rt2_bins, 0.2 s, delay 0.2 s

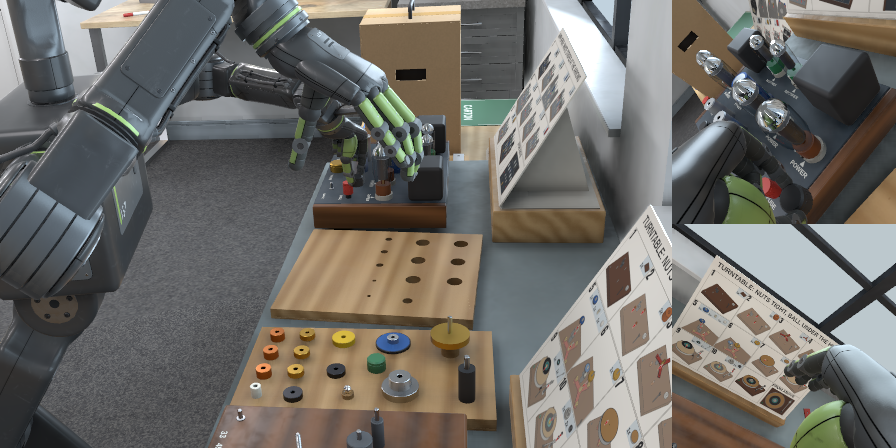R 422 -337 453, 0 0 -100, 97 -26 0, 96, tips 15 -12 123, 21 106 124, 4 106 125, -13 107 122, -28 104 102. L 448 412 139, 2 -1 -100, -49 -87 0, 11, tips 15 -28 124, 16 -63 125, 7 -45 63, -10 -42 56, -22 -42 51. Base. Camera 399 -1087 735, 0 91 -42, 100 -3 -7

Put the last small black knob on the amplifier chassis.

0 128 128 128 128 128 128 0 128 128 128 128 128 128 128 128 128 128 128 128 128 128 128 114 161 122 127 128 129 255 128 128 128 128 128 128 128 128 128 128 128 128 128 128 128 128 128 128
